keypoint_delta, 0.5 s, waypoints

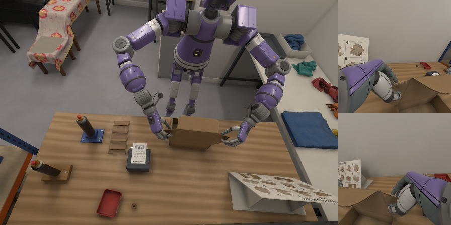R 87 736 347, 71 71 -6, -6 -2 -100, 25, tips 15 26 124, 21 65 125, 4 67 125, -12 66 121. L 383 737 328, -71 71 3, 6 2 100, 23, tips 15 -26 124, 21 -65 125, 4 -63 126, -12 -65 122. Base. Camera 937, 10 84 53, 99 -12 0

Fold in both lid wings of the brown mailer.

R499500500500500486501501514t499505500i500490500m500492501r500490500 L500500500499500482501501517t500492500i500511500m500512500r500512500
